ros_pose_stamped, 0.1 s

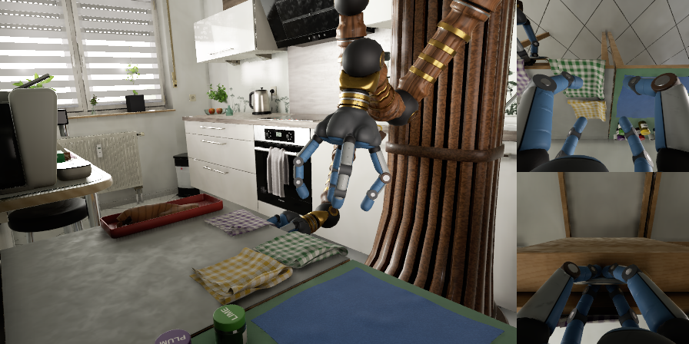R 645 -114 679, 100 0 -8, 6 71 70, 11, tips 0 -16 179, 12 0 179, 0 14 178, -13 0 178. L 644 166 887, 30 0 -95, -67 71 -21, 104, tips 0 62 179, 62 0 179, 0 -62 179, -62 0 179. Base. Camera 1173 630 1100, -58 -79 -22, -80 60 -5
right_pose: {position: {x: 0.6454, y: -0.1141, z: 0.6795}, orientation: {x: 0.282, y: 0.680, z: 0.258, w: 0.626}}
right_gripper: {position: 0.0109}
right_thumb: {thumb_x: 0.0000, thumb_y: -0.0164, thumb_z: 0.1785}
right_index: {index_x: 0.0123, index_y: -0.0003, index_z: 0.1785}
right_middle: {middle_x: 0.0000, middle_y: 0.0140, middle_z: 0.1782}
right_ring: {ring_x: -0.0134, ring_y: 0.0000, ring_z: 0.1782}
left_pose: {position: {x: 0.6436, y: 0.1662, z: 0.8867}, orientation: {x: -0.374, y: 0.914, z: -0.058, w: 0.142}}
left_gripper: {position: 0.1042}
left_thumb: {thumb_x: 0.0000, thumb_y: 0.0619, thumb_z: 0.1787}
left_index: {index_x: 0.0615, index_y: -0.0003, index_z: 0.1786}
left_middle: {middle_x: -0.0003, middle_y: -0.0619, middle_z: 0.1789}
left_ring: {ring_x: -0.0615, ring_y: 0.0002, ring_z: 0.1789}
base: {forward: 0.0000, left: 0.0000, turn_left: 0.000}

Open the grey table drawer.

right_pose: {position: {x: 0.6457, y: -0.1140, z: 0.6794}, orientation: {x: 0.282, y: 0.680, z: 0.258, w: 0.626}}
right_gripper: {position: 0.0000}
right_thumb: {thumb_x: 0.0000, thumb_y: -0.0005, thumb_z: 0.1688}
right_index: {index_x: -0.0079, index_y: -0.0004, index_z: 0.1632}
right_middle: {middle_x: 0.0001, middle_y: -0.0088, middle_z: 0.1630}
right_ring: {ring_x: 0.0095, ring_y: 0.0000, ring_z: 0.1630}
left_pose: {position: {x: 0.6438, y: 0.1663, z: 0.8864}, orientation: {x: -0.375, y: 0.914, z: -0.058, w: 0.142}}
left_gripper: {position: 0.1044}
left_thumb: {thumb_x: 0.0000, thumb_y: 0.0621, thumb_z: 0.1787}
left_index: {index_x: 0.0617, index_y: -0.0003, index_z: 0.1786}
left_middle: {middle_x: -0.0003, middle_y: -0.0621, middle_z: 0.1789}
left_ring: {ring_x: -0.0617, ring_y: 0.0002, ring_z: 0.1789}
base: {forward: -0.0001, left: 0.0000, turn_left: 0.000}
